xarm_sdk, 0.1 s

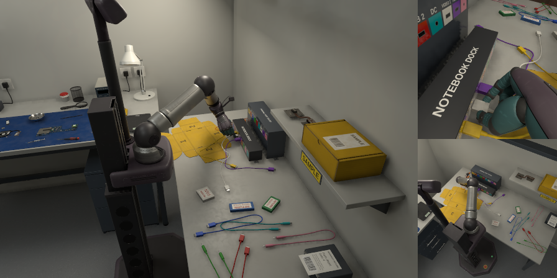R 523 325 888, 45 -1 -89, -4 -100 -1, 5, tips 16 33 124, 15 61 125, 6 45 63, -10 43 56, -22 42 51. Base. Camera 151 -1165 1819, 13 84 -53, 98 -17 -4
arm.set_servo_cartesian([523.1, 324.6, 888.4, -179.4, -26.5, -2.4])
arm.set_gripper_position(48)
arm.move_thumb(16.0, 32.7, 123.9)
arm.move_index(15.4, 60.9, 125.1)
arm.move_middle(6.3, 45.3, 62.7)
arm.move_ring(-10.4, 43.3, 55.7)
arm.move_little(-22.3, 41.6, 50.6)
base.move(0.0, 0.0, 0.0)

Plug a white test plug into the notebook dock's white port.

arm.set_servo_cartesian([527.5, 322.9, 884.7, -178.7, -36.4, -2.7])
arm.set_gripper_position(0)
arm.move_thumb(24.2, 64.0, 109.8)
arm.move_index(22.3, 29.5, 109.8)
arm.move_middle(6.2, 44.9, 62.8)
arm.move_ring(-10.5, 43.6, 55.4)
arm.move_little(-21.9, 41.6, 50.7)
base.move(0.1, 0.0, 0.0)
